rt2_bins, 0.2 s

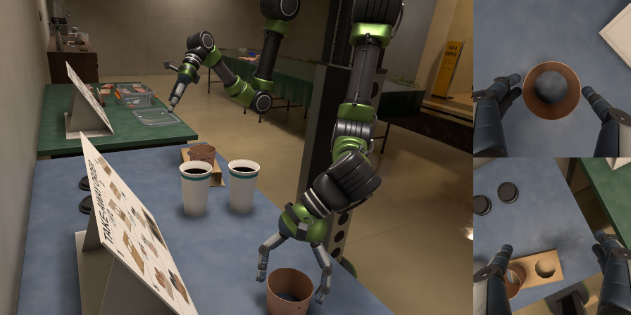R 526 -196 224, 38 -17 -91, -42 -91 -1, 126, tips 0 -72 146, 12 72 146, -12 71 146. L 568 547 62, 33 27 -90, 63 -78 0, 96, tips 0 57 145, 12 -56 147, -12 -56 147. Base. Camera 922 889 520, -49 -78 -39, -86 51 6

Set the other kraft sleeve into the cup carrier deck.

0 136 96 129 128 128 128 0 128 128 128 128 128 128 128 128 128 127 128 126 128 128 128 99 128 123 128 128 133 128 128 132 128 128 128 128
